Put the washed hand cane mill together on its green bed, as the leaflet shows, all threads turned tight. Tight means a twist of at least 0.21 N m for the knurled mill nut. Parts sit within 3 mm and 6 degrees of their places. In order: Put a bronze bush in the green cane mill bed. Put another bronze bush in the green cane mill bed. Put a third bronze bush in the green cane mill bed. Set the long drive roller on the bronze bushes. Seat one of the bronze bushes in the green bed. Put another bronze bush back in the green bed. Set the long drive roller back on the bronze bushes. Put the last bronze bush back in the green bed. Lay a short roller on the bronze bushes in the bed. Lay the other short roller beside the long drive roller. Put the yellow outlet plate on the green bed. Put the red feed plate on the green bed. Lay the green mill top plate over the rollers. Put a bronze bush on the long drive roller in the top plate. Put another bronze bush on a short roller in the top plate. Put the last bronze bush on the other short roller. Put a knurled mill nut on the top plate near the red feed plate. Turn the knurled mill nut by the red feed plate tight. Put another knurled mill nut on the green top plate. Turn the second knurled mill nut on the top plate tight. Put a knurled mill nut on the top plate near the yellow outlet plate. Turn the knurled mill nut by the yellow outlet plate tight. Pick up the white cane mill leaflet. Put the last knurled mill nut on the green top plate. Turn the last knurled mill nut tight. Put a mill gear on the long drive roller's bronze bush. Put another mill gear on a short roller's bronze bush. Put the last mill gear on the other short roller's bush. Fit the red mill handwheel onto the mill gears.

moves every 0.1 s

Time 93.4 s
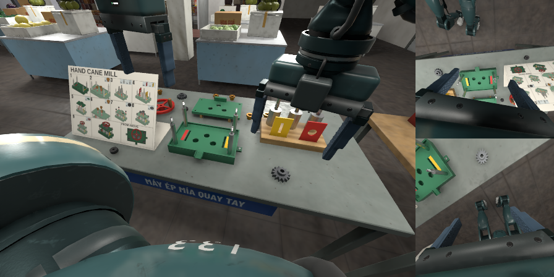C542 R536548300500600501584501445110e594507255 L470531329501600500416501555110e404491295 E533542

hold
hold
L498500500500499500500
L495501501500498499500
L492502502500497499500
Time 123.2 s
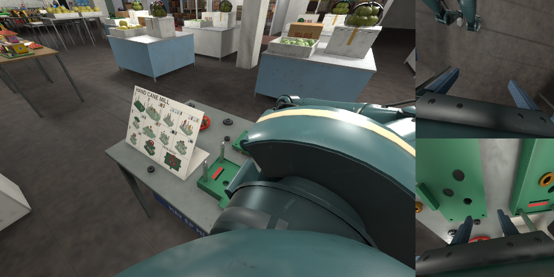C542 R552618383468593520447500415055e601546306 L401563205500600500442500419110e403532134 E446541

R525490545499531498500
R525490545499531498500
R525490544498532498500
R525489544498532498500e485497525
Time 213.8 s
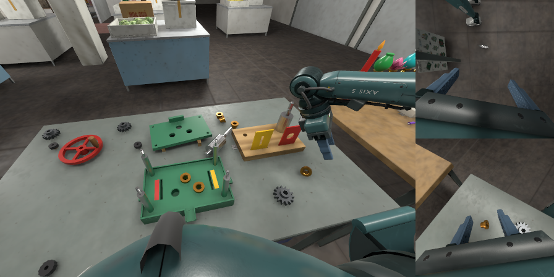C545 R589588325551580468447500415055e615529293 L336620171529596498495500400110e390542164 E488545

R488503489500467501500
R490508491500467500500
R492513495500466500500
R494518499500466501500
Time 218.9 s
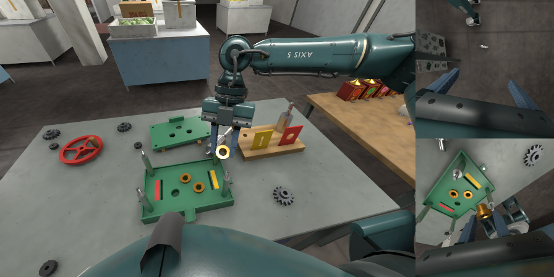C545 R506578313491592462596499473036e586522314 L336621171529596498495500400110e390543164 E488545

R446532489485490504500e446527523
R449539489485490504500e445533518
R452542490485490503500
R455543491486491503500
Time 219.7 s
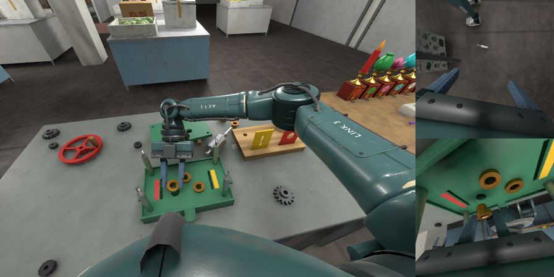C545 R474606306497574433600500496036e546548321 L336620171529596498495500400110e390543164 E488545

hold
hold
hold
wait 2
R500501501
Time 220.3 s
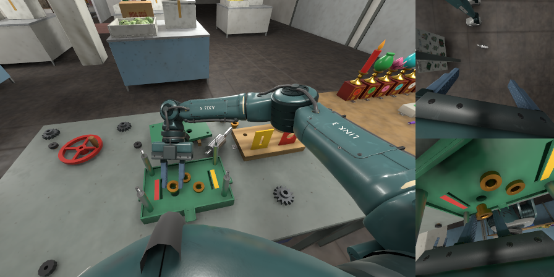C545 R474606306497574432600500496036e545549321 L336620171529596498495500400110e390543164 E488545

hold
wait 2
R500501500
R500503501
R500505501500500499500
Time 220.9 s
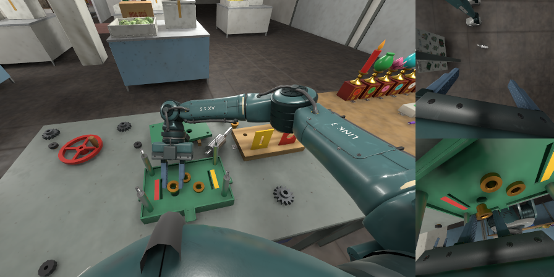C545 R474607306497574432600500496036e545549321 L336620171529596498495500400110e390543164 E488545

R500506500
R500506500
R500505500
R500505500
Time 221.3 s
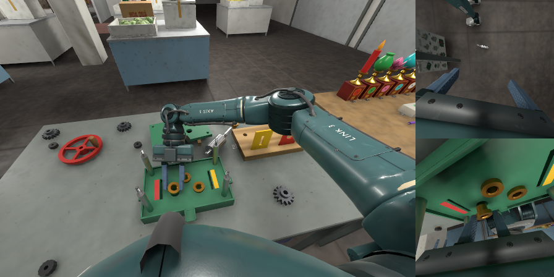C545 R474610307498574432600499496036e544551320 L336620171529596498495500400110e390543164 E488545

R500506500
R500506500
R500505500
R499506501
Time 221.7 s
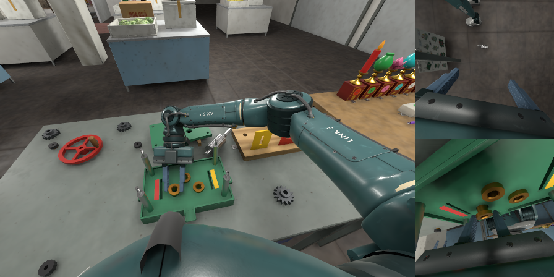C545 R475612307498573432600499496036e544552320 L336620171529596498495500400110e390543164 E488545

R498507501
R498506500
R498505500
R498504500500500501510
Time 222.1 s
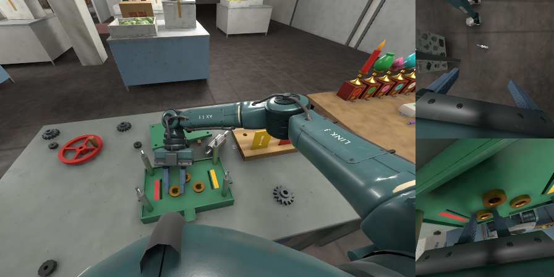C545 R475615307499574432600498496036e543554320 L336620171529596498495500400110e390543164 E488545

hold
R500500500500500500500
hold
hold
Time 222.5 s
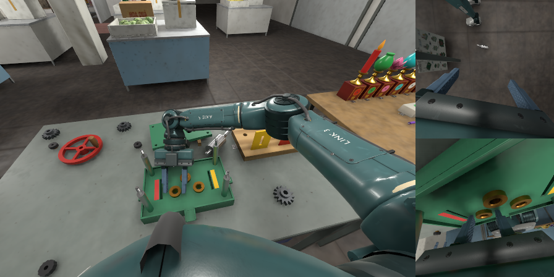C545 R475615307499573432600498497045e543554320 L336620171529596498495500400110e390543164 E488545

hold
hold
hold
R500490500
R500478501501500500496
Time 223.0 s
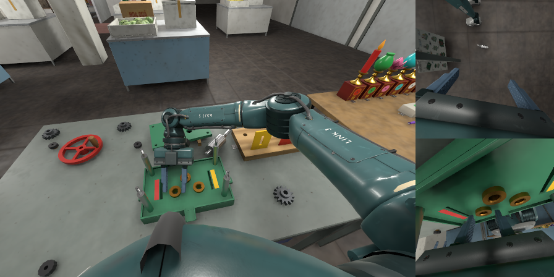C545 R475612307499574432600499496046e543553320 L336620171529596498495500400110e390543164 E488545

R502464505503502499500
R504453508506505499491
R506447513510508499500
R510447519512509499497e522457502
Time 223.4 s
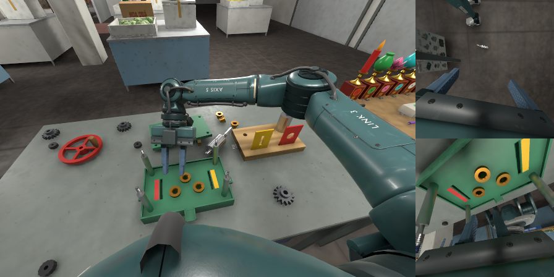C545 R477592311494581442599498488031e550541322 L336620171529596498495500400110e390543164 E488545

R517456530513510498500
R525470540513511497500
R530484548512510497500
R533496552512509496500
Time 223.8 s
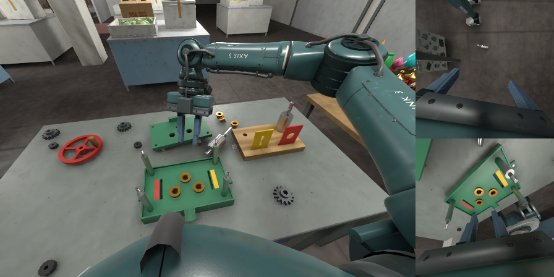C545 R488580329490591459596498472031e561528321 L336620171529596498495500400110e390543164 E488545

R534503554511509496500
R534505554511509496500
R534511552512509496500
R534517552513509495500e509499498
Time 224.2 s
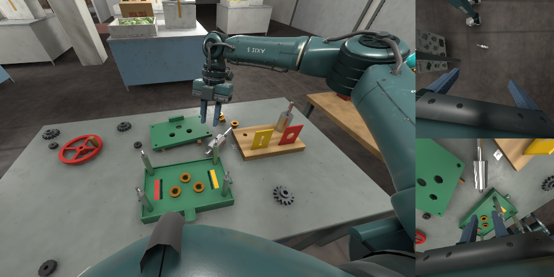C545 R503583352491597477591499458031e567527320 L336620171529596499495500400110e390543164 E488545

R532525548512509495500e504502500
R530529546511509495500e502510501
R528533543510509494500e497514502
R525532538510508495500
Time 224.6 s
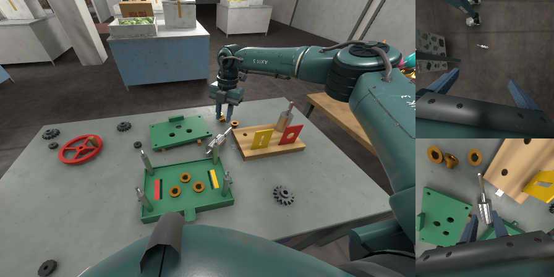C545 R515594370496600491585499448031e568530320 L336620171529596498495500400110e390543164 E488545

R518525528508506496500
R512517518505504497500
R505508509
hold
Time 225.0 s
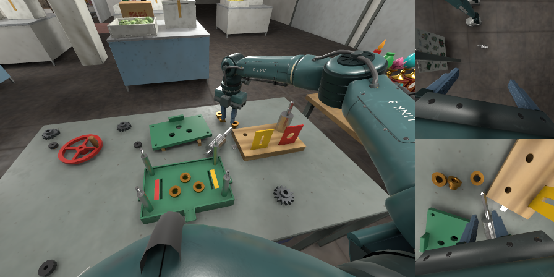C545 R521602379500600499582499442031e566534321 L336620171529596498495500400110e390543164 E488545

hold
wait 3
R499500499
hold
hold
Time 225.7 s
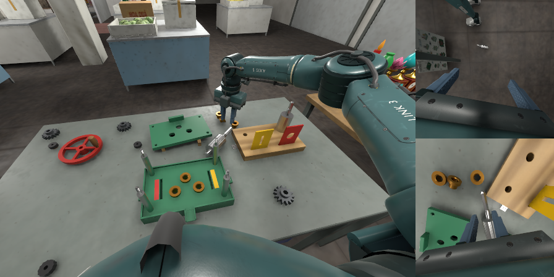C545 R520602378500600499582499442031e566533321 L336620171529596498495500400110e390543164 E488545

hold
R501510500
R502520499501501500500
R502527498501502500500
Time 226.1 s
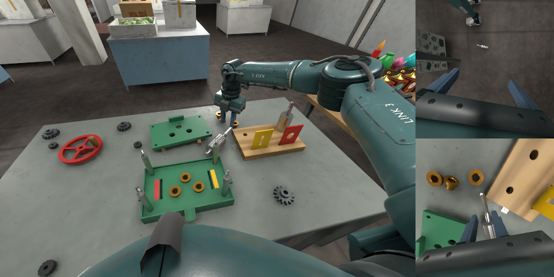C545 R521607378500600500581500442031e566535321 L336620171529596498495500400110e390543164 E488545

R502528498
R501526499500501500500
R500521500
R500517500
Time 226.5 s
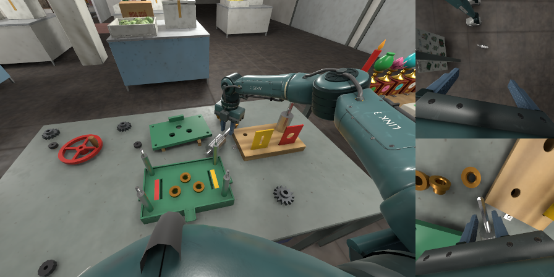C545 R521618378500600500580500440031e566541321 L336620171529596498495500400110e390543164 E488545

R500515500
R500509500
hold
hold
R500499500500500500469
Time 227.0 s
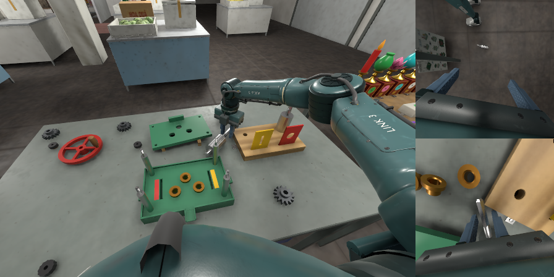C545 R521621378500600500580500441031e565543321 L336620171529596498495500400110e390543164 E488545

hold
hold
hold
R501500500
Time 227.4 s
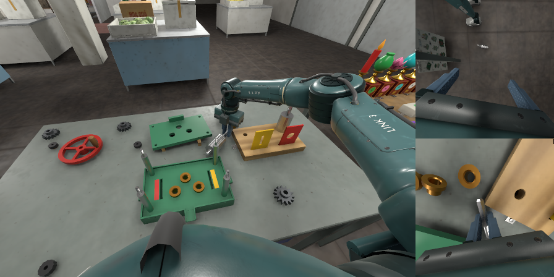C545 R521621378500600500580500441014e565543321 L336620171529596498495500400110e390543164 E488545

hold
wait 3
R500491499
R499482498
R497473496
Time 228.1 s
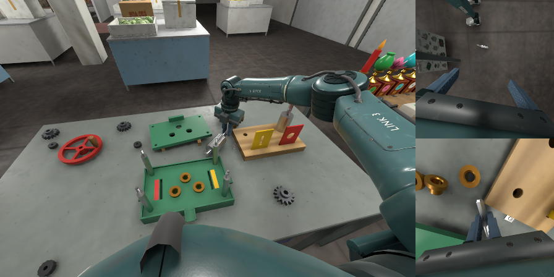C545 R521618377500600501580500440013e566541321 L336620171529596498495500400110e390543164 E488545

R496470494
R494469493
R494468492
R493469491
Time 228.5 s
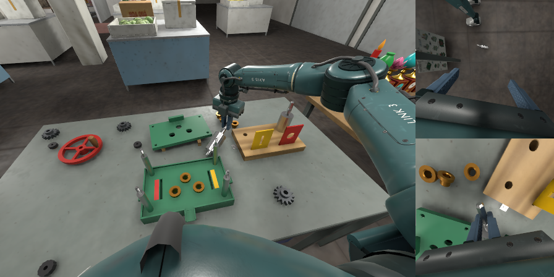C545 R519606374501600501580500441013e569535321 L336620171529596498495500400110e390543164 E488545

R492468490e504483498
R490468488e502481498
R489471487e501483498
R488476483e501487498
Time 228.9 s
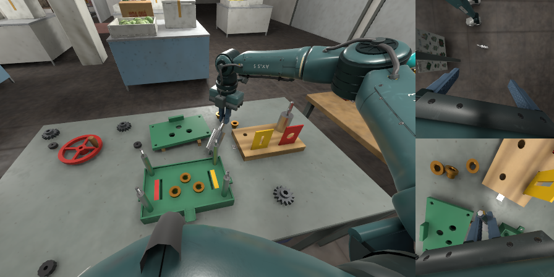C545 R515595370501600502580500441013e570528320 L336620171529596498495500400110e390543164 E488545

R487479482e502490498
R486488482e501492498
R488490484
R492492489498500502500
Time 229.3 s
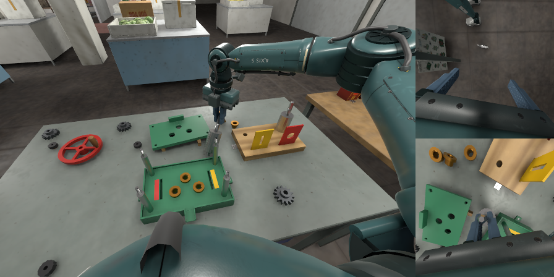C545 R510591362501600501580500441013e570524319 L336620171529596498495500400110e390543164 E488545

R497493496
hold
hold
R500487499
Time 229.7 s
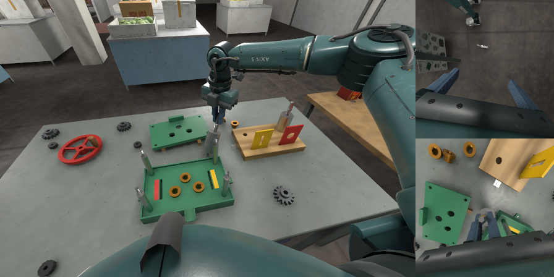C545 R509590362500600501580500441013e570524319 L336620171529596498495500400110e390543164 E488545

R499476498500501500500
R498461497502502498500
R496451494505503496500
R492446489507504495500
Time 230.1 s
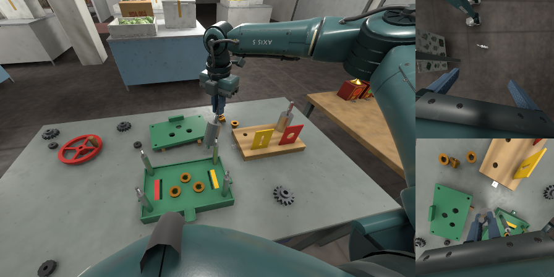C545 R509576360504600505579500438013e569516317 L336620171529596498495500400110e390543164 E488545

R488448482508505494500
R481461471508505493500
R475476461509505493500e477473491
R471489455508505493500e471477492
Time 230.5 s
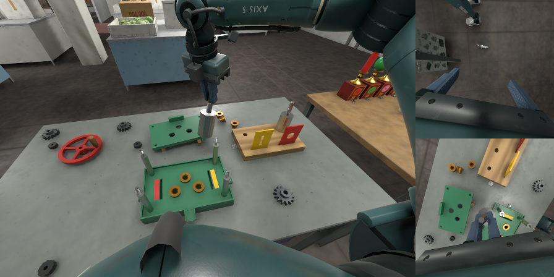C545 R501561349516597517574500433013e562504313 L336620171529596498495500400110e390543164 E488545

R470497454507505493500e466482493
R471508455507504493500e461489494
R473516457507504493500e457494493
R476522461506504493500
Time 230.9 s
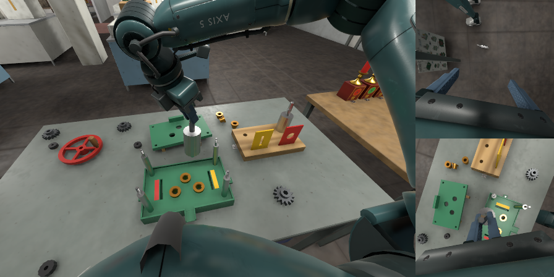C545 R488565330528592527569500428013e546499311 L336620171529596498495500400110e390543164 E488545

R480522467506504494500
R488519480504503496500
R495515491
R499507498
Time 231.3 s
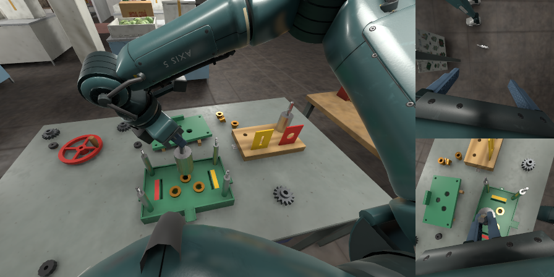C545 R482575320534589530566500425013e535502309 L336620171529596498495500400110e390543164 E488545

R500500499500500499500
R500496499
R500496499501500499500
hold
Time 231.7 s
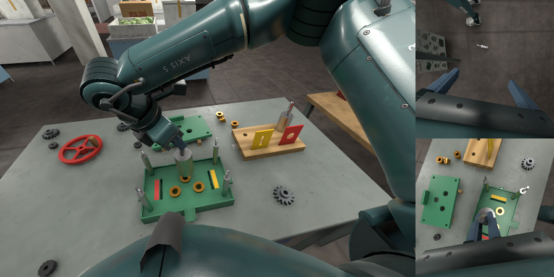C545 R482576320534589530566500425013e534502309 L336620171529596498495500400110e390543164 E488545

hold
R498497499
R497499498500500501500
R498501497
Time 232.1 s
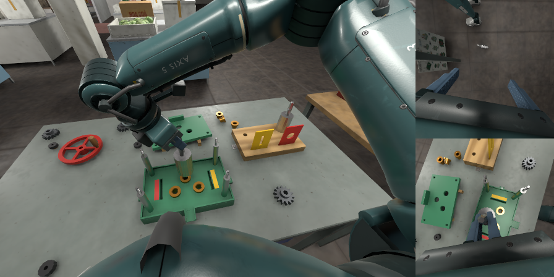C545 R482576320534589531566501425013e534503309 L336620171529596498495500400110e390543164 E488545

R499502498
hold
hold
hold
hold
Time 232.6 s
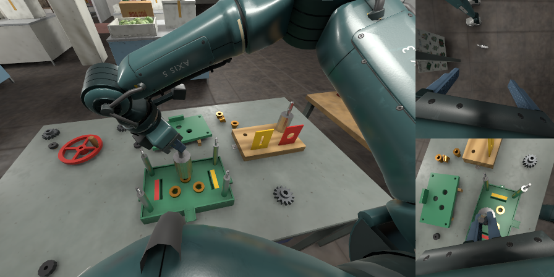C545 R482578320534589530566501425013e533503310 L336620171529596498495500400110e390543164 E488545

hold
R500496499
hold
R500496499
hold
R500496499
hold
R500498499
R500500499
R500502499
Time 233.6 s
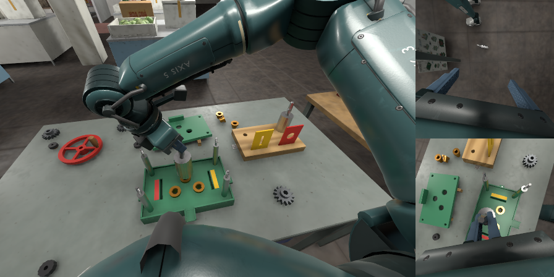C545 R482578320534589530566501425013e533503310 L336620171529596498495500400110e390543164 E488545

R499502499500500500500
R499501499
hold
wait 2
R500497499
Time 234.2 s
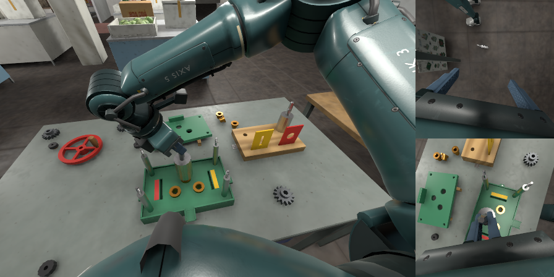C545 R482580320533589530566501425013e533504310 L336620171529596498495500400110e390543164 E488545

R500499499
R500500499
R500500500
R500499500
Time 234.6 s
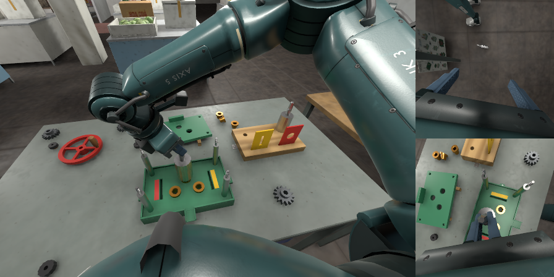C545 R482581320533590530566501425013e533505311 L336620171529596498495500400110e390543164 E488545

hold
R500497499
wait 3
R500498499
R500499499
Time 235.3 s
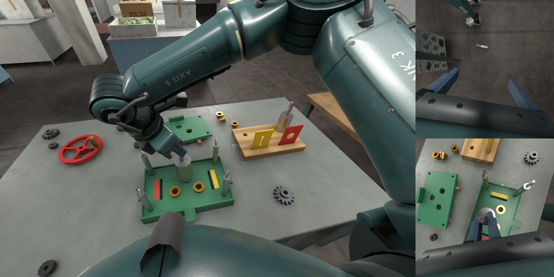C545 R482582320533589530566501425013e533505311 L336620171529596498495500400110e390543164 E488545

R500500499
R500500499
hold
hold
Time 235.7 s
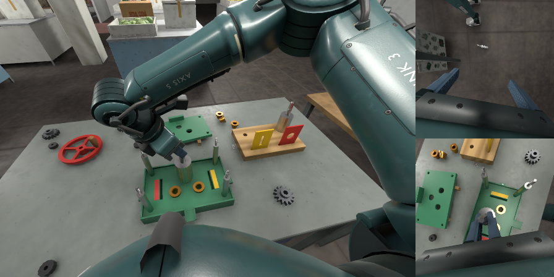C545 R482583320533589530566501425013e533506311 L336620171529596498495500400110e390543164 E488545

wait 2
R500498500
R500499500
R500500499
R500499499
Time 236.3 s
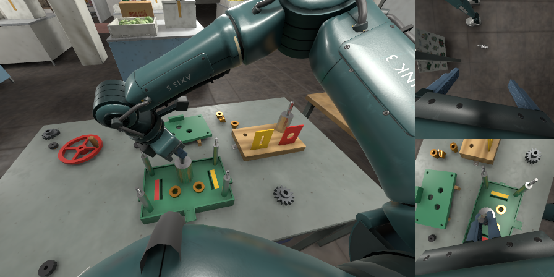C545 R482584320533590530566501425013e532506311 L336620171529596498495500400110e390543164 E488545

R500498499
hold
hold
R500500500500500500515
hold
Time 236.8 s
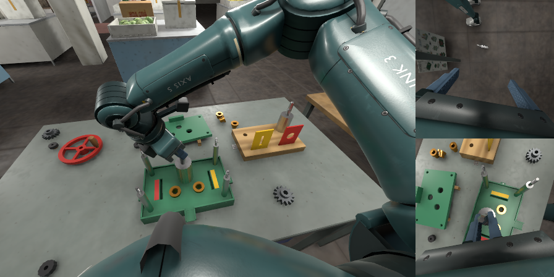C545 R482585320533590530566501425020e533507311 L336620171529596498495500400110e390543164 E488545

hold
hold
hold
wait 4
R500501500
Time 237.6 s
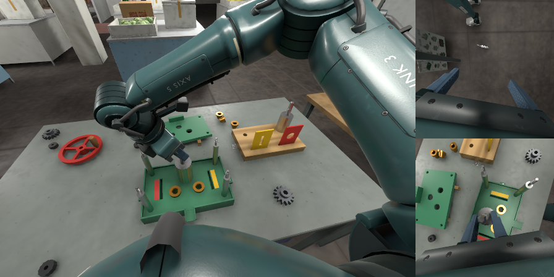C545 R482585320533590530566501425028e532507311 L336620171529596498495500400110e390543164 E488545

hold
hold
hold
R500490500
